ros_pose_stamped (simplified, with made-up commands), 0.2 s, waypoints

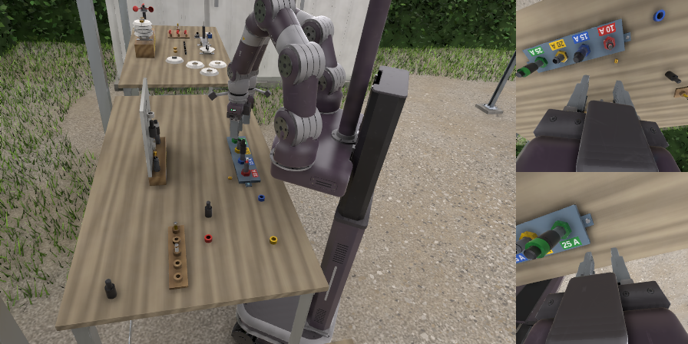R 398 -297 83, 0 1 -100, 47 -89 -1, 34. L 321 -9 187, 1 -1 -100, -14 99 -1, 47. Base. Camera -107 1007 815, 25 -77 -59, -93 -36 8
right_pose: {position: {x: 0.3981, y: -0.2973, z: 0.0827}, orientation: {x: -0.971, y: -0.240, z: 0.001, w: 0.005}}
right_gripper: {position: 0.0336}
left_pose: {position: {x: 0.3208, y: -0.0087, z: 0.1869}, orientation: {x: -0.072, y: 0.997, z: -0.006, w: 0.003}}
left_gripper: {position: 0.0467}
base: {forward: 0.0000, left: 0.0000, turn_left: 0.000}

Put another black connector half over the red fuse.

right_pose: {position: {x: 0.3983, y: -0.2971, z: 0.0828}, orientation: {x: -0.971, y: -0.240, z: 0.001, w: 0.004}}
left_pose: {position: {x: 0.3276, y: 0.0486, z: 0.1805}, orientation: {x: -0.138, y: 0.990, z: -0.001, w: 0.001}}
base: {forward: -0.0001, left: -0.0001, turn_left: -0.001}
